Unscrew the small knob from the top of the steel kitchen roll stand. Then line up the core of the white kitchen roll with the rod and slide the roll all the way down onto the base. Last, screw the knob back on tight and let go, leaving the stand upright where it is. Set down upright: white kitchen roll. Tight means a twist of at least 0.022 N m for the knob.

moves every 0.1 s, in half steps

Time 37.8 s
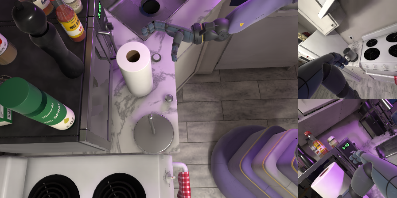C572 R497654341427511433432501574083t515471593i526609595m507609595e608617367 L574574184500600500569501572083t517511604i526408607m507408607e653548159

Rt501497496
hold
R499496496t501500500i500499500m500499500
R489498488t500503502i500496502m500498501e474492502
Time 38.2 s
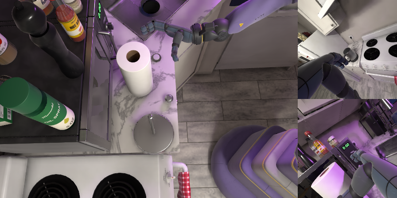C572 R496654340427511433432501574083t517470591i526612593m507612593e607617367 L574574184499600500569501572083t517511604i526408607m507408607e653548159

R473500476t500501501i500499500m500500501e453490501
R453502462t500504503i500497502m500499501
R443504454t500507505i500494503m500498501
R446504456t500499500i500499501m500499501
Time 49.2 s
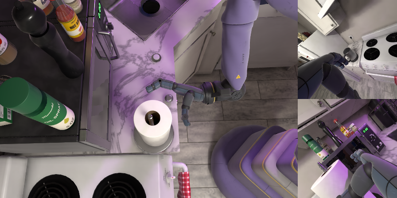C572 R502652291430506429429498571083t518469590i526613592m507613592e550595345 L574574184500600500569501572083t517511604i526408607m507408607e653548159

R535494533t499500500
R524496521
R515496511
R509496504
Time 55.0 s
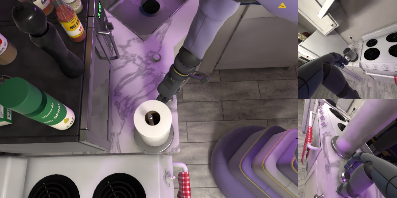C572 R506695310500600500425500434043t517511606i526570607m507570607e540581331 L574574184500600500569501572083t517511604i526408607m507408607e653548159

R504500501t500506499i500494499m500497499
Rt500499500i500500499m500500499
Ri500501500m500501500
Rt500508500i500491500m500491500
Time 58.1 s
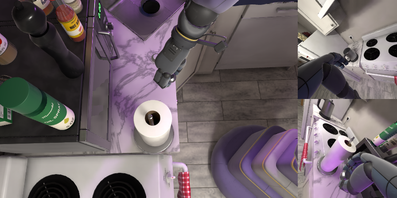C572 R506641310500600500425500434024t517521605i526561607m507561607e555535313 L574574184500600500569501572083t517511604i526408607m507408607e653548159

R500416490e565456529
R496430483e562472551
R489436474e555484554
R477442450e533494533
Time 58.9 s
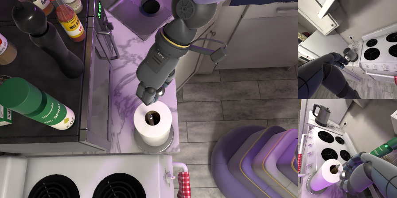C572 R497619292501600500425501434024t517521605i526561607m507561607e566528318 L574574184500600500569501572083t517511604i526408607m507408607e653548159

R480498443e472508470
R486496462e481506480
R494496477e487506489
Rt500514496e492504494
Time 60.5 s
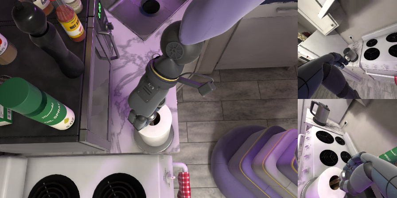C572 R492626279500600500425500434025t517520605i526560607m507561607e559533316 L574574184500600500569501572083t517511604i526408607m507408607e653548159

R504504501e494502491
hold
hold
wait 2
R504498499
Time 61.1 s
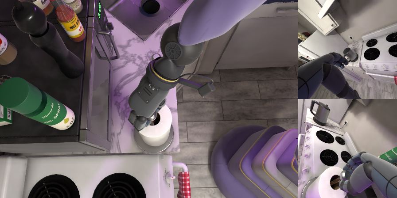C572 R492628279500600500425500434025t517520605i526560607m507561607e558533315 L574574184500600500569501572083t517511604i526408607m507408607e653548159

R504500499
R504502501500502500500
R504502501500506500500
R504498501500510500500
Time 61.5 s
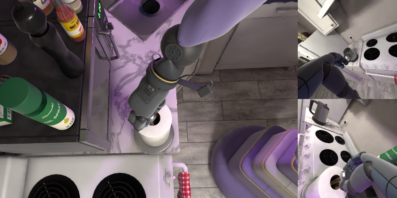C572 R492628279500600500423500436025t517521605i526561606m507561607e558534315 L574574184500600500569501572083t517511604i526408607m507408607e653548159

R504498501500514500500
R504498501500516500500
R504498501500516500500
R504498501500514500500
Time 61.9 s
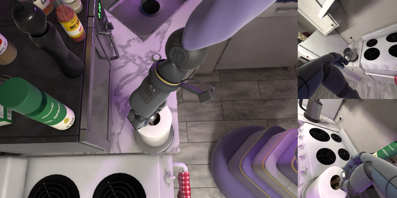C572 R492628279500600500418500443024t517521605i526561607m507561607e558532313 L574574184500600500569501572083t517511604i526408607m507408607e653548159

R504498501500514500500
R504498501500516500500
R504498499500516502500
R504498499500516502500
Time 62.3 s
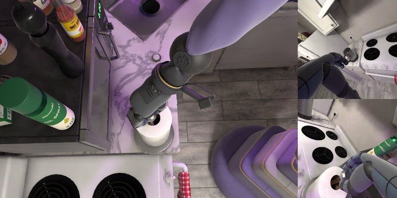C572 R492628279500600500411500455025t517520605i526560606m507561606e559531311 L574574184500600500569501572083t517511604i526408607m507408607e653548159

R502496500500516502500
R502496500500516500500
R502498500500524500500e498502499
R502498500500552500500
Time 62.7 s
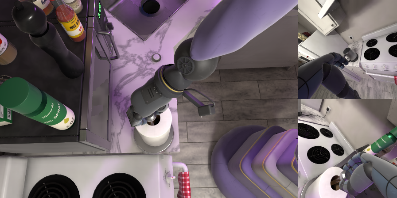C572 R492628279500600500406500466025t517520605i526560606m507560606e559530309 L574574184499600500569501572083t517511604i526408607m507408607e653548159

R502498501500582500500e490510511
R502498500502592500500e477524516
R502498500500592502500e465540523
R502498500500594502500e453554520
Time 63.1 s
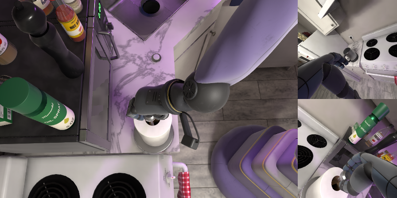C572 R492629279501600500404501529025t517520605i526560606m507560606e555535313 L574574184499600500569501572083t517511604i526408607m507408607e653548159

R502498500500598502500e445566512
R500498502500600502500e447560486
R501496504500600502500
R502498501502600501500e460538448
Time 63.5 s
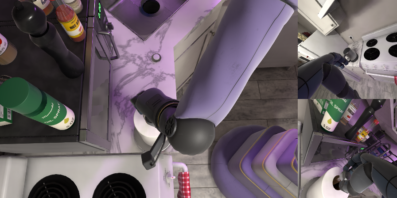C572 R492629279501600500448501585025t517520605i526560606m507560606e545546310 L574574184499600500569501572083t517511604i526408607m507408607e653548159

R502498501502600501500
R501498506500600502500
R503498503501600504500t502515497
R503498503502600501500
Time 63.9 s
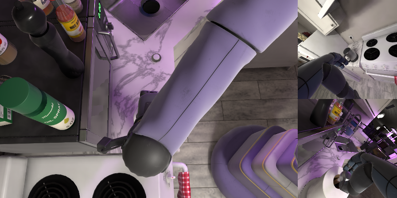C572 R492629279500600500520500598025t517520605i526560606m507560606e539553300 L574574184499600500569501572083t517511604i526408607m507408607e653548159

R501498506502600501500
R501498504500600502500
R501498504501598504500
R501498506502566501500
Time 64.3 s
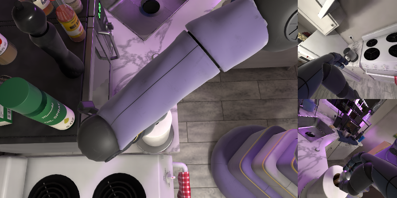C572 R492629279501600500581500559024t517520605i526560606m507560606e535561295 L574574184499600500569501572083t517511604i526408607m507408607e653548159

R501498504502528501500
R501498504500506502500
hold
Rt501513497i500492497
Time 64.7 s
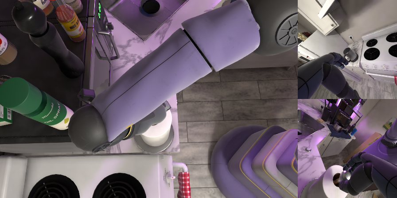C572 R492629279501600500587499548024t517520605i526560606m507560606e535562295 L574574184499600500569501572083t517511604i526408607m507408607e653548159

Rt500506499i500497499m500498499
R501498504500498502500t500499500i500501500m500501500
R501498504500496502500t500497500i500503500m500503500
Rt501495500i500504500m500504500
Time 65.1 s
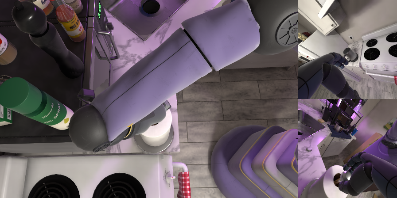C572 R492629279501600500587499549028t517518606i526562606m507562606e535562295 L574574184500600500569501572083t517511604i526408607m507408607e653548159

R502496501500496500500t501493500i500506500m500507500
R504496499500494500500t500495500
R504496499500460500500
R504496501500418500500m500501500
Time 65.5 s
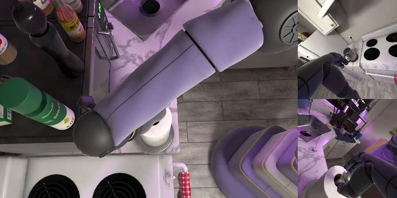C572 R492629280501600500580499560040t517512606i526568606m507568606e535561295 L574574184500600500569501572083t517511604i526408607m507408607e653548159

R504496499500396500500
R504496499500390500500
R504496499500390498500e520466540
R504496501500390498500
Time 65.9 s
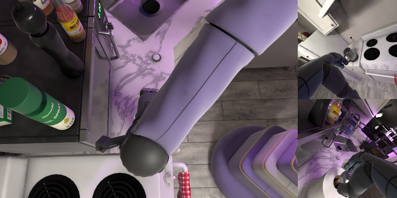C572 R492629280501600500502500600040t517512606i526568606m507568606e539552300 L574574184500600500569501572083t517511604i526408607m507408607e653548159

R504498499498392499500
R504498499498392499500
R504498499500390500500
R504496499500390500500
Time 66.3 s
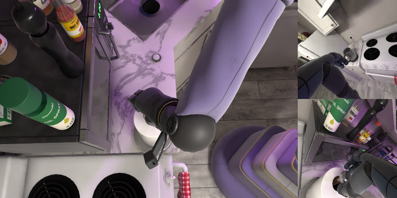C572 R492629280501600500429500570040t517512606i526568606m507568606e545549316 L574574184500600500569501572083t517511604i526408607m507408607e653548159

R506496499500392500500
R506498499500392500500
R504498499500400500500
R504498501500408498500
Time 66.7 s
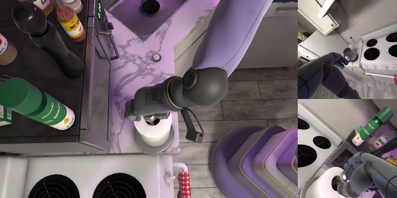C572 R492629279501600500400501501040t517512606i526568606m507568606e553552335 L574574184500600500569501572083t517511604i526408607m507408607e653548159

R504498501500418498500e527492524
R504496501500434500500e517482504
R504496499500446500500
R502496500500452500500
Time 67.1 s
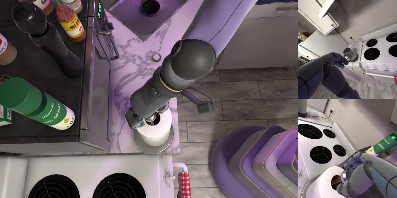C572 R492629279501600500409501459040t517512606i526568606m507568606e558550339 L574574184500600500569501572083t517511604i526408607m507408607e653548159

R500498502500452500500e498550535
R502498501500464500500
hold
hold
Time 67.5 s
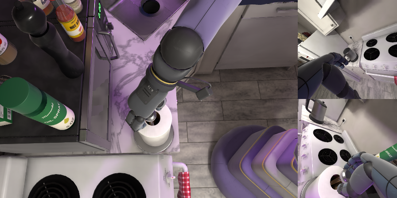C572 R492629280501600500422501438040t517512606i526568606m507568606e558557344 L574574184500600500569501572083t517511604i526408607m507408607e653548159

R506496499500500502500
hold
hold
hold
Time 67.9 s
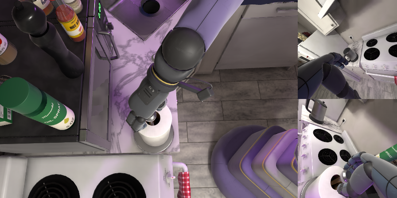C572 R492629280500600500422500438040t517512606i526568606m507568606e558557344 L574574184500600500569501572083t517511604i526408607m507408607e653548159

hold
Rt500509500i500492500m500492500
R504496499t500503500i500498500m500499500
R504496499500502500500t500508499i500495499m500498499
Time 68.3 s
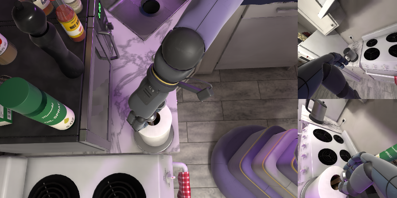C572 R492629279500600500422500438032t517516606i526563607m507563607e558557344 L574574184500600500569501572083t517511604i526408607m507408607e653548159

Rt500504500i500495500m500495500
R504496501500502500500t500501500i500495500m500495500
R502496501500506500500t500498500
R504498499500524500500t500503500i500499500m500500499e498488490
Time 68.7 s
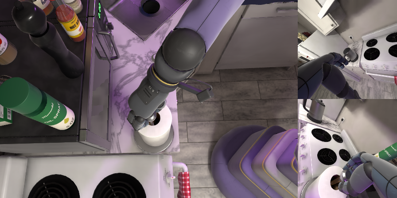C572 R492629280501600500419501442028t517516606i526560607m507560607e558556343 L574574184500600500569501572083t517511604i526408607m507408607e653548159

R504498501500540500500t501509498i500496498m500499499
R504496501500548500500t501515497i500493498m500496499e494486483
R504496499500550502500t501515497i500491498m500495499
R502496500500560502500t501514497i500490497m500494499
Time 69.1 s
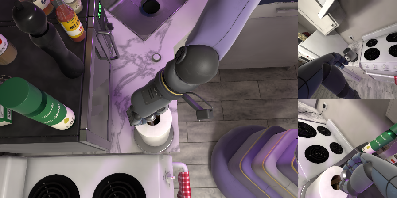C572 R492630280501600501403501474025t516519605i526560606m507560606e557553340 L574574184499600500569501572083t517511604i526408607m507408607e653548159

R502496500500574502500
R502496500500584502500e466506463
R502496500499596502500t502515497
R502496500499606502500e456490422
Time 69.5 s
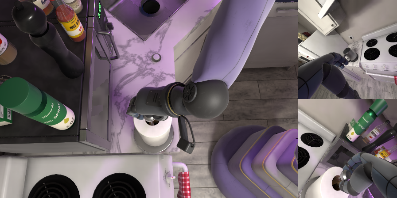C572 R492630280500600500408500539025t516519605i526559606m507559606e550554332 L574574184499600500569501572083t517511604i526408607m507408607e653548159

R502496501500610502500e455492412
R500496502500610502500
R500496502500610502500
R502496501500610500500
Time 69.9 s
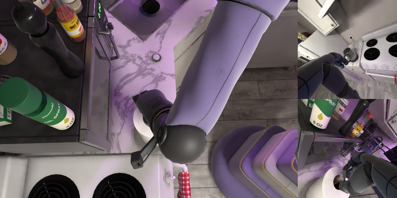C572 R492630279500600500465500593025t516519606i526559606m507559606e542553314 L574574184499600500569501572083t517511604i526408607m507408607e653548159

R504496501500612500500
R503496503500612502500
R503496503500610502500
R503496503500610502500
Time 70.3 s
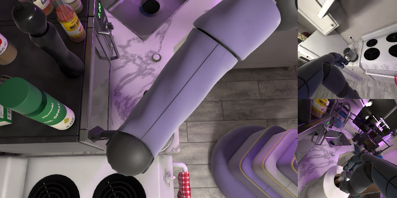C572 R492630279501600500544499590025t516519605i526559606m507559606e537557301 L574574184499600500569501572083t517511604i526408607m507408607e653548159

R502498501500610502500
R502498501500604502500
R503496503500566502500
R503496503
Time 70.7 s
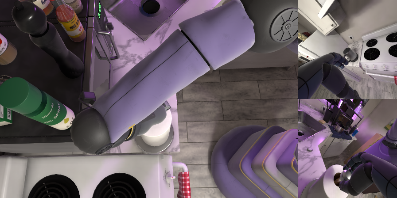C572 R492630279501600501587499550025t516519605i526560606m507560606e534564297 L574574184500600500569501572083t517511604i526408607m507408607e653548159

hold
R504496501498502500500
hold
hold
Rt503511498i500493498m500496499
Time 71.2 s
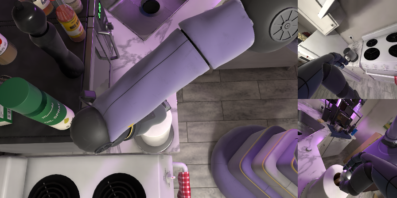C572 R492630279501600500587499549025t516519606i526560606m507560606e534564297 L574574184500600500569501572083t517511604i526408607m507408607e653548159

R503496503t501504499i500498499m500499499
R503496503500498500500t500499500i500501500m500501500
Rt500497500i500503500m500503500
R502498501499496502500t500496500i500505500m500505500
R502498501499488502500t501494500i500507500m500508500
